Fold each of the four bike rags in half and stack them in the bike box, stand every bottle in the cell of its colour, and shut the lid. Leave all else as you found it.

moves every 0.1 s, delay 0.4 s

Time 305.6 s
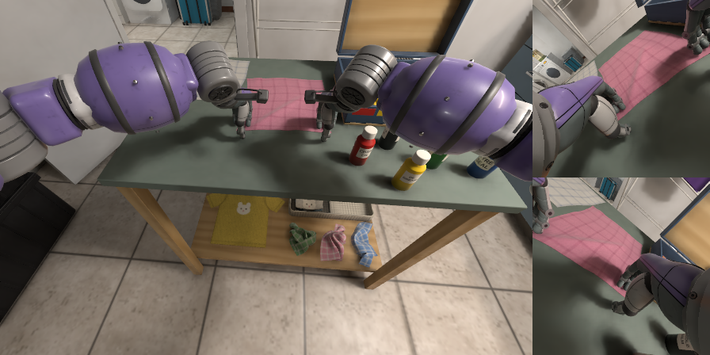C552 R536592364500600500503500600032t515523624i521570625m504570625r488571622e589544285 L486592367500600500486500401031t515477624i521432625m504430625r487429621e419540300 E505552

R500503501m500501500 L500503500
R501503500 L501503500
hold
R500501500
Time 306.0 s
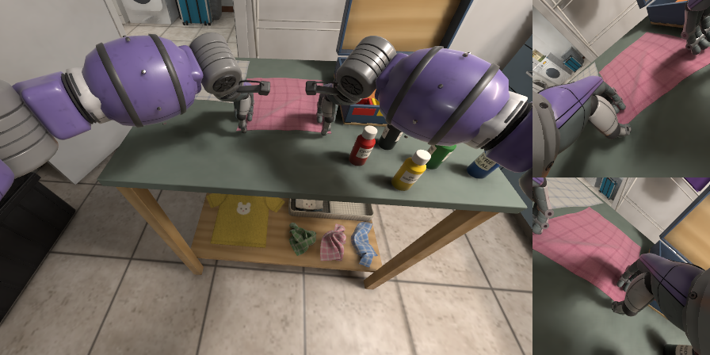C552 R537591369500600500503500600031t515523624i521570626m504569625r488571622e586543287 L487591371500600500486500401031t515477624i521431625m504430625r487429621e422540301 E505552

hold
hold
R500501499 L499500499
R500501497i499500500 L499500497
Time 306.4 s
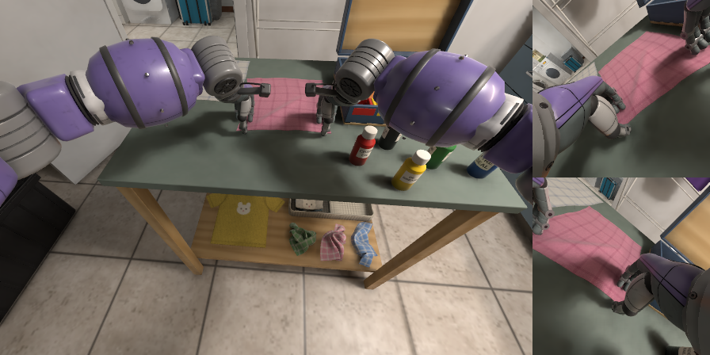C552 R537592369500600500503500600031t515523624i521570626m504570625r488571622e586544287 L487592371500600500486500401031t515477624i521431625m504430625r487429621e423540301 E505552

R500501496 L500500496
R500501496 L500500497
R500501496i500498499 L500501497
R499501496 L500501497
R499501496 L500500497
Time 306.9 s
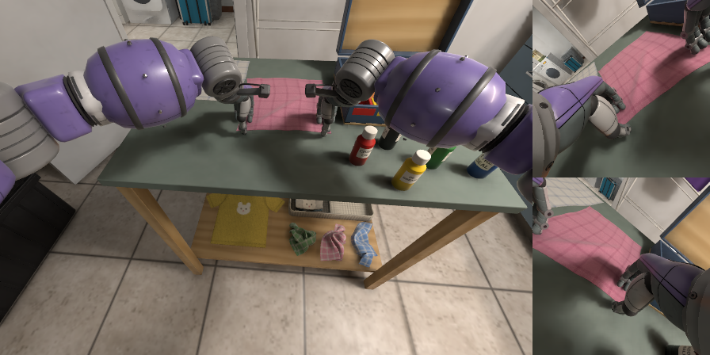C552 R537592369500600501503499600032t515523624i521571626m504571625r488571622e586544287 L487592370500600500486500401031t515477624i521431625m504430625r487429621e422540301 E505552

R500501495 L499500496
R500501495i500501500m500497499 L499500496
R500501496 L500500497
R500501497 L500500497e498495500
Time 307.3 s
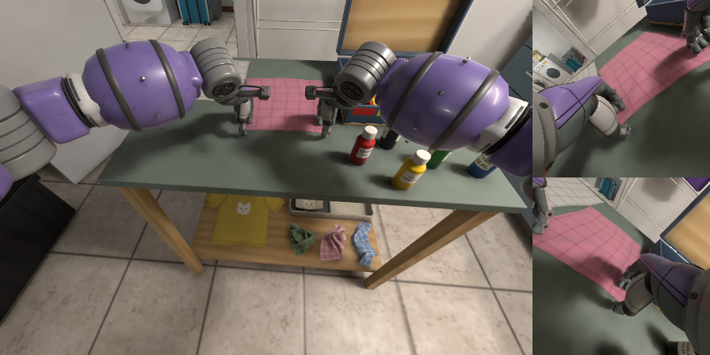C552 R537592367500600501503499600032t515523624i521569625m504572626r488571622e587544286 L487592369500600500486500401032t515477624i521431625m504429625r487429621e421541301 E505552

R500500496i500500501m500497500 L499500497m501501500e498496500
R499500496 L499500497
R499501496 L500501496
R499501496 L500500496
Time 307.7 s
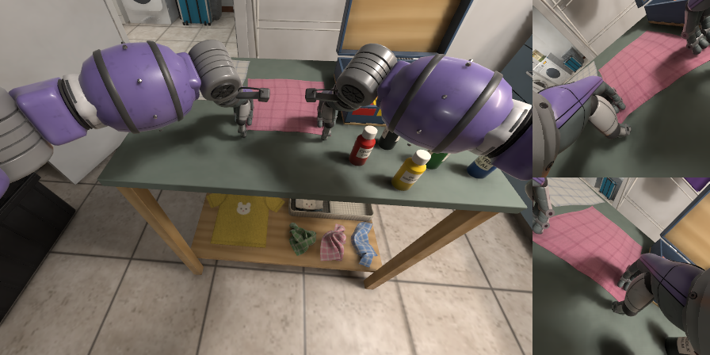C552 R537592365500600500503500600032t515523624i521570625m504571625r488571622e588544286 L487592368500600500486500401032t515477624i521431625m504429625r487429621e420541300 E505552

R500501496 L500500497m499500500
R500501496e503496499 L500500497
R500501496i501498499m500501500 L500501497
R500501496 L499501496
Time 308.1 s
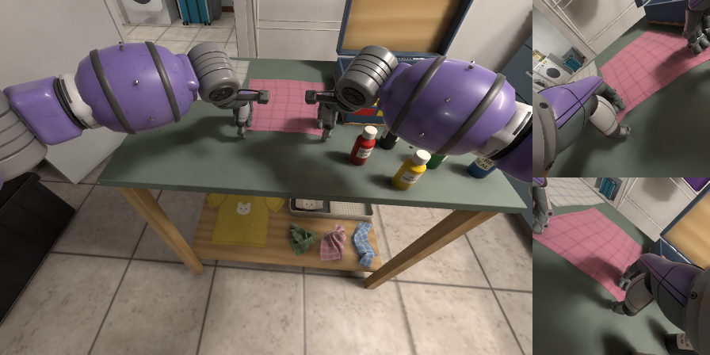C552 R536592364500600501503499600032t515523624i521570626m504570625r488571622e589544285 L486593366500600500486500401031t515477624i521431625m505430625r487429621e419540300 E505552

R499501496 L499500496
R499501496i500498499 L499500496
R500501496i500499500 L500500497
R500501496 L500500497m501500500
